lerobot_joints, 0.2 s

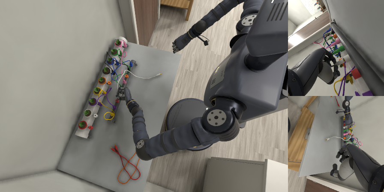R joints 57 85 -100 128 31 -18 -3, 383 -282 141, 40 -15 -90, 34 94 0, 11, tips 18 28 106, 18 66 108, 6 43 74, -10 40 66, -21 39 60. L joints 53 40 -105 79 -78 -39 68, 634 171 102, 98 13 -17, -14 99 -1, 0, tips 18 -37 105, 19 -53 107, 6 -45 62, -10 -43 56, -22 -42 51. Torso joints 782. Base. Camera 249 414 1106, 19 -28 -94, -90 -43 -5
{"right_j1.pos": 56.8, "right_j2.pos": 84.8, "right_j3.pos": -100.3, "right_j4.pos": 127.7, "right_j5.pos": 30.5, "right_j6.pos": -18.1, "right_j7.pos": -3.4, "right_grip.pos": 12, "right_thumb_x.pos": 17.5, "right_thumb_y.pos": 28.0, "right_thumb_z.pos": 106.1, "right_index_x.pos": 17.6, "right_index_y.pos": 65.6, "right_index_z.pos": 107.9, "right_middle_x.pos": 6.2, "right_middle_y.pos": 43.4, "right_middle_z.pos": 73.9, "right_ring_x.pos": -10.0, "right_ring_y.pos": 40.4, "right_ring_z.pos": 66.0, "right_little_x.pos": -21.4, "right_little_y.pos": 39.0, "right_little_z.pos": 59.7, "left_j1.pos": 53.3, "left_j2.pos": 39.7, "left_j3.pos": -104.8, "left_j4.pos": 78.7, "left_j5.pos": -77.9, "left_j6.pos": -39.0, "left_j7.pos": 67.8, "left_grip.pos": 0, "left_thumb_x.pos": 17.6, "left_thumb_y.pos": -37.4, "left_thumb_z.pos": 105.1, "left_index_x.pos": 19.1, "left_index_y.pos": -53.0, "left_index_z.pos": 107.2, "left_middle_x.pos": 6.4, "left_middle_y.pos": -45.1, "left_middle_z.pos": 62.5, "left_ring_x.pos": -9.9, "left_ring_y.pos": -43.3, "left_ring_z.pos": 55.6, "left_little_x.pos": -21.9, "left_little_y.pos": -41.9, "left_little_z.pos": 51.1, "t1.pos": 781.6, "forward.pos": 0.0, "left.pos": 0.0, "turn_left.pos": 0.0}

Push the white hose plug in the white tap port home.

{"right_j1.pos": 57.0, "right_j2.pos": 84.6, "right_j3.pos": -100.3, "right_j4.pos": 127.6, "right_j5.pos": 30.9, "right_j6.pos": -18.3, "right_j7.pos": -3.6, "right_grip.pos": 12, "right_thumb_x.pos": 17.5, "right_thumb_y.pos": 27.8, "right_thumb_z.pos": 106.1, "right_index_x.pos": 17.7, "right_index_y.pos": 66.0, "right_index_z.pos": 107.2, "right_middle_x.pos": 6.1, "right_middle_y.pos": 43.4, "right_middle_z.pos": 73.8, "right_ring_x.pos": -10.1, "right_ring_y.pos": 40.5, "right_ring_z.pos": 65.7, "right_little_x.pos": -20.8, "right_little_y.pos": 39.1, "right_little_z.pos": 59.0, "left_j1.pos": 52.7, "left_j2.pos": 38.9, "left_j3.pos": -105.1, "left_j4.pos": 76.7, "left_j5.pos": -79.4, "left_j6.pos": -39.4, "left_j7.pos": 69.6, "left_grip.pos": 0, "left_thumb_x.pos": 19.8, "left_thumb_y.pos": -54.5, "left_thumb_z.pos": 94.5, "left_index_x.pos": 22.2, "left_index_y.pos": -36.2, "left_index_z.pos": 95.6, "left_middle_x.pos": 6.4, "left_middle_y.pos": -45.1, "left_middle_z.pos": 62.4, "left_ring_x.pos": -10.0, "left_ring_y.pos": -43.6, "left_ring_z.pos": 55.4, "left_little_x.pos": -21.2, "left_little_y.pos": -41.1, "left_little_z.pos": 51.1, "t1.pos": 781.5, "forward.pos": 0.0, "left.pos": 0.0, "turn_left.pos": 0.0}
